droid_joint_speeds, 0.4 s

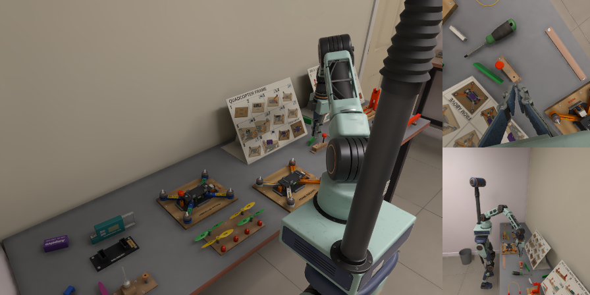R joints 42 56 -13 70 14 51 -123, 448 -482 103, 4 -5 -100, -91 41 -6, 8. Torso joints 429. Base. Camera -277 664 833, 66 -54 -53, -64 -77 -1

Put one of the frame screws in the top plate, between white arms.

[-0.19, -0.87, 0.12, 1.50, 0.01, -1.22, -0.25, 0.95, -0.003, 0.000, 0.000, 0.000]
